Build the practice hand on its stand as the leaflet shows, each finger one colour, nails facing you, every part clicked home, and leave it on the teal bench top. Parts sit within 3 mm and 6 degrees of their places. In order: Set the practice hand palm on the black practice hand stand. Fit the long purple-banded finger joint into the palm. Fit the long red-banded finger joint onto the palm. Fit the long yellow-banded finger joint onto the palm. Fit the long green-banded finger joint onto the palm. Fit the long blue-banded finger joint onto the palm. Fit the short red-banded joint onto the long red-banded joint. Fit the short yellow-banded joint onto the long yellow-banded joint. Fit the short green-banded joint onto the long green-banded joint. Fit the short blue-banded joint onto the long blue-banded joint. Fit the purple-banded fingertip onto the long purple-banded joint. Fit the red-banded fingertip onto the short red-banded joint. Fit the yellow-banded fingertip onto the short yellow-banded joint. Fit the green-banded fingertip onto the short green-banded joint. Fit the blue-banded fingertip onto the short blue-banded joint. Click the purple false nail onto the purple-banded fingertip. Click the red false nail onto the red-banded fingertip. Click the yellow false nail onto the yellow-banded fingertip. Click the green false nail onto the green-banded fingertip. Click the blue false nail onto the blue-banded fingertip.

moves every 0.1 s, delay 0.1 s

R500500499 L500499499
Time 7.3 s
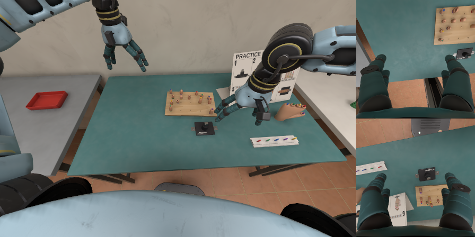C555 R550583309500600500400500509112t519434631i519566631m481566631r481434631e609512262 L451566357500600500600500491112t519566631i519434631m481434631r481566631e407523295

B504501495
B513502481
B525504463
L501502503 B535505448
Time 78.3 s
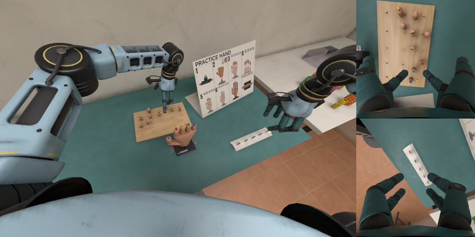C555 R587591309500600500513500599045t519469631i519531631m481531631r481469631e627543244 L479614356476596489463502593112t519584622i519416622m481476631r481524631e438543311

L495526505
L498516501
L500507499
hold
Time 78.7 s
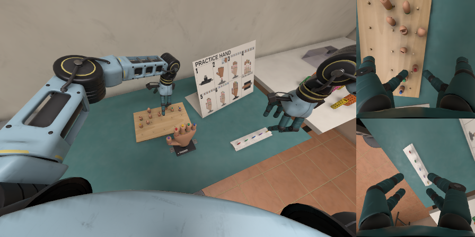C555 R587591309500600500513500599045t519469631i519531631m481531631r481469631e627543244 L477624359476596489462500592112t519584622i519416622m481476631r481524631e439549311

hold
hold
L499506499
L499513499
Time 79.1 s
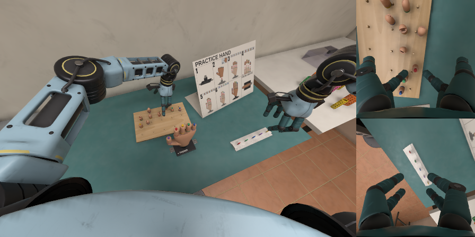C555 R587591309500600500513500599045t519469631i519531631m481531631r481469631e627543244 L477624359476597490462500592112t519584622i519416622m481476631r481524631e439549311

L499517498
L499516499
L499514499
L499511499
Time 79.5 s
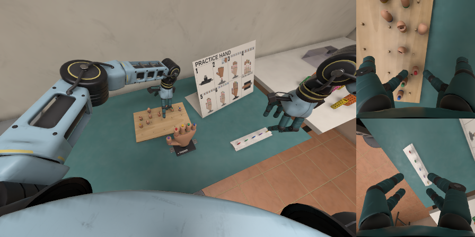C555 R587591309500600500513500599045t519469631i519531631m481531631r481469631e627543244 L477630359476596490462500592112t519584622i519416622m481476631r481524631e440552311

L499507499
hold
hold
hold
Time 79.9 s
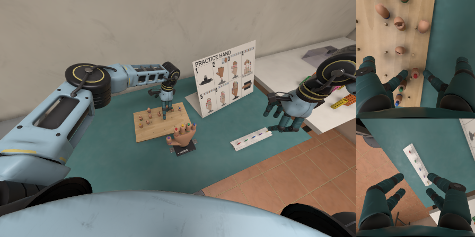C555 R587591309500600500513500599045t519469631i519531631m481531631r481469631e627543244 L477633359476596490462500592112t519584622i519416622m481476631r481524631e441554311

Lm500509500r500491500
Lm500513499r500488499
Lm500513498r500487498
Lm500513497r500487497
Lm500514496r500487496
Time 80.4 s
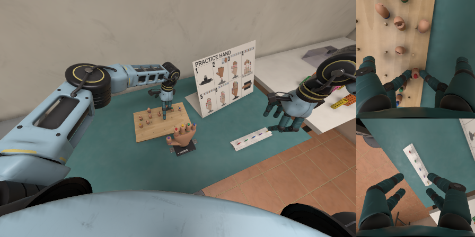C555 R587591309500600500513500599045t519469631i519531631m481531631r481469631e627543244 L477633359476597490462500593112t519584622i519416622m481485631r481515630e441554311

Lm500515495r500486496
Lr500486495
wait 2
L499488499
L499474498
L501455493
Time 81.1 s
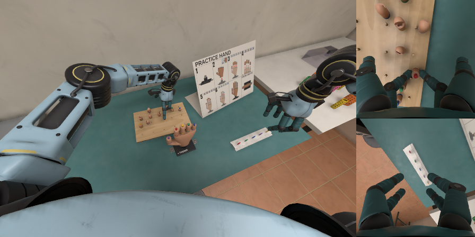C555 R587591309500600500513500599045t519469631i519531631m481531631r481469631e627543244 L477632359476597490462500593112t519584622i519416622m481486631r481515631e441553311

L503443485
L507437471
L511438457e482461494
L515443445
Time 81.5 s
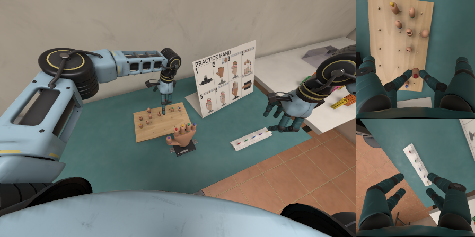C555 R587591309500600500513500599045t519469631i519531631m481531631r481469631e627543244 L478614355476597491462499593112t519584622i519416622m481486631r481515631e435543311

L517448439
L518451436
L518453435
L518454435
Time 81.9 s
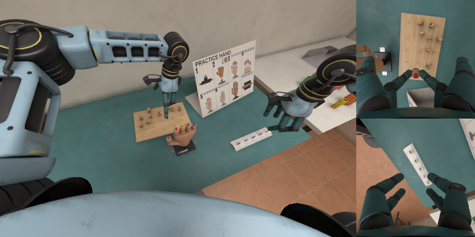C555 R587591309500600500513500599045t519469631i519531631m481531631r481469631e627543244 L485595335476597492462498593112t519584622i519416622m481486631r481515631e429530307

L517456437
L516461442
L514469448
L511481458
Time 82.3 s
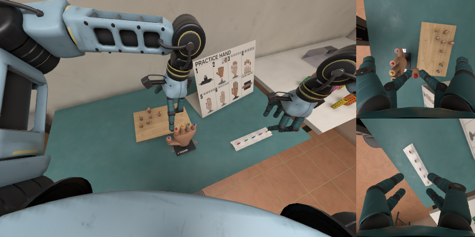C555 R587591310500600500513500599045t519469631i519531631m481531631r481469631e627543244 L492579313476597492462498593112t519584622i519416622m481486631r481515631e429522304

L508493467
L505506480
L502513490
L500512496
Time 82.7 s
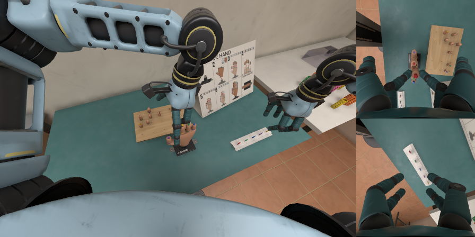C555 R587591310500600500513500599045t519469631i519531631m481531631r481469631e627543244 L495575301476597491462499593112t519584622i519416622m481486631r481515631e432518303

L499506498
hold
hold
L497501498
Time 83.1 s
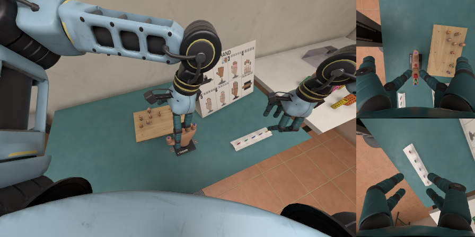C555 R587591310500600500513500599045t519469631i519531631m481531631r481469631e627543244 L496578300476597490462500592112t519584622i519416622m481486631r481515631e433520304

L495504498
L494507498e496500499
L495510498
L497513499
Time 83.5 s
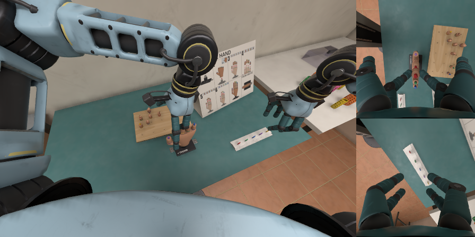C555 R587591310500600500513500599045t519469631i519531631m481531631r481469631e627543244 L494580300476597490462500593112t519584622i519416622m481486631r481515631e432520304

L499516499
L499514499
L499512499
L498509499
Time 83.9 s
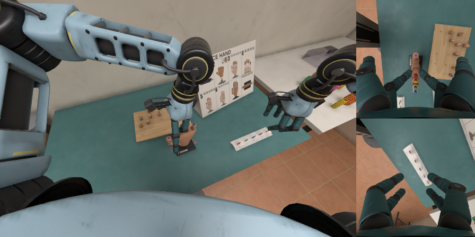C555 R587591310500600500513500599045t519469631i519531631m481531631r481469631e627543244 L494585300476596490462500592112t519584622i519416622m481486631r481515631e432521304

L498508498
L498509499
L498510499
L498510499
